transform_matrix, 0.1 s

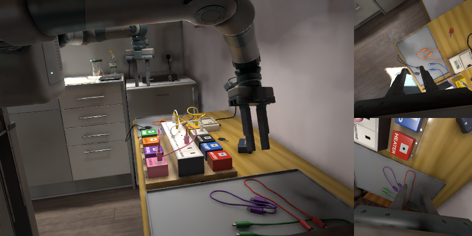R 667 -191 108, -3 -40 -92, 96 23 -13, 38. L 397 491 213, -1 0 -100, 94 -35 -1, 46. Base. Camera 334 -862 400, 16 95 -26, 98 -18 -6
right matrix: -0.263 0.964 -0.032 0.667 0.887 0.229 -0.400 -0.191 -0.379 -0.133 -0.916 0.108; gripper: 0.038
left matrix: 0.353 0.936 -0.005 0.397 0.936 -0.353 0.002 0.491 0.000 -0.005 -1.000 0.213; gripper: 0.046
base: 0.000 0.000 0.000

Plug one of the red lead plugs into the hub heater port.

right matrix: -0.209 0.978 0.015 0.677 0.812 0.183 -0.554 -0.264 -0.544 -0.104 -0.832 0.089; gripper: 0.041
left matrix: 0.353 0.936 -0.005 0.398 0.936 -0.353 0.002 0.491 0.000 -0.006 -1.000 0.213
